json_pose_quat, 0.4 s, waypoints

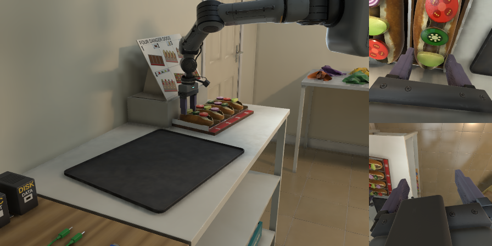R 392 -158 523, 0 0 -100, -50 -87 0, 94. L 433 560 76, 0 -1 -100, -63 78 -1, 63. Base. Camera -1037 1004 529, 91 -26 -32, -28 -96 0
{"right": {"position": [0.392, -0.158, 0.523], "rotation": [0.000, 0.966, -0.259, 0.000], "gripper": 0.094}, "left": {"position": [0.433, 0.560, 0.076], "rotation": [0.000, -0.332, 0.943, -0.003], "gripper": 0.063}, "base": [0.000, 0.000, 0.000]}

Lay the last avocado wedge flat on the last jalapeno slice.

{"right": {"rotation": [0.002, 0.967, -0.257, 0.000]}, "left": {"position": [0.432, 0.560, 0.095], "rotation": [0.003, -0.331, 0.943, 0.001], "gripper": 0.094}}
